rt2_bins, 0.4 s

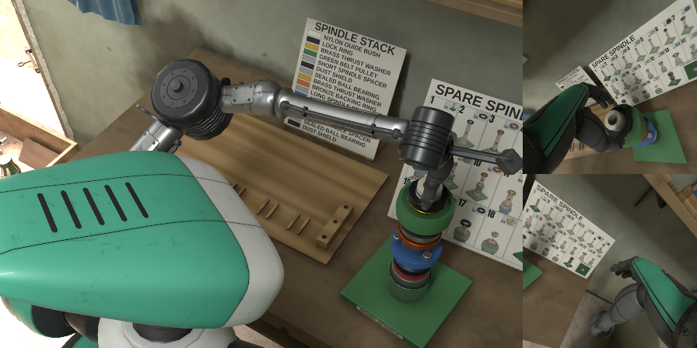R 466 -407 405, 2 0 -100, 100 3 2, 96, tips 15 -12 123, 21 106 124, 4 106 125, -13 107 122, -28 104 102. L 485 -133 319, 2 1 -100, -96 -28 -2, 62, tips 15 -8 124, 24 -85 125, 6 -85 126, -10 -40 63, -22 -39 57. Base. Camera -149 -341 1050, 51 44 -74, 61 -79 -5

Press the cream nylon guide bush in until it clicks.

0 128 128 128 128 128 128 0 128 128 128 128 128 128 128 128 128 128 128 128 128 128 128 128 129 131 128 128 128 90 128 128 128 128 128 128 128 128 128 128 128 130 129 128 129 128 128 128
